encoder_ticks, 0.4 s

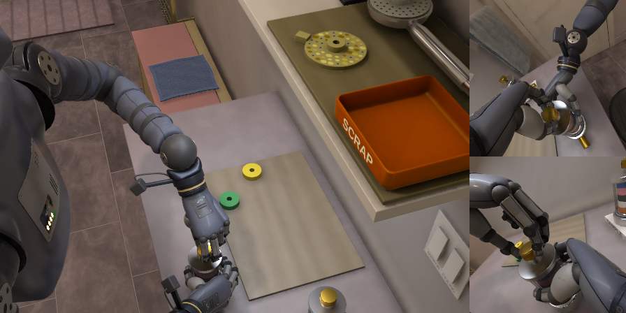R joints -5 13 -42 93 64 -20 12, 356 111 81, -14 90 -42, 99 16 1, 59, tips 16 9 124, 21 81 125, 5 84 125, -12 85 121, -27 81 110. L joints 19 50 -52 127 49 -57 -5, 353 106 154, 1 0 -100, -43 90 0, 24, tips 15 -28 125, 24 -67 126, 7 -68 126, -10 -40 66, -21 -39 59. Torso joints 904. Camera 379 -590 1140, 5 70 -72, 100 -9 -2
1991,2198,1572,3106,2780,1825,2182,59,16,9,124,21,81,125,5,84,125,-12,85,121,-27,81,110,2267,2621,1462,3499,2600,1394,1985,24,15,-28,125,24,-67,126,7,-68,126,-10,-40,66,-21,-39,59,904

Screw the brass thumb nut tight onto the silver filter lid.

1992,2199,1571,3100,2783,1824,2181,44,14,44,118,20,65,123,5,72,123,-12,78,121,-27,81,110,2351,2618,1421,3425,2820,1372,1689,6,19,-63,109,21,-48,119,6,-50,117,-10,-40,60,-20,-40,55,904
